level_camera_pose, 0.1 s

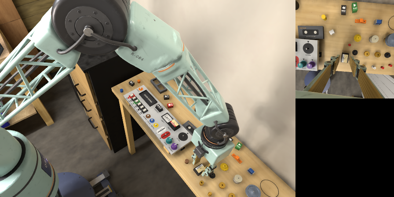R 206 895 361, -1 100 -1, 53 0 -85, 45. Base. Camera 947, -2 78 63, 100 2 0
R552724340499600499553500415045 B500500500

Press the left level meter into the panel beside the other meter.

R551728340499600499553500415045
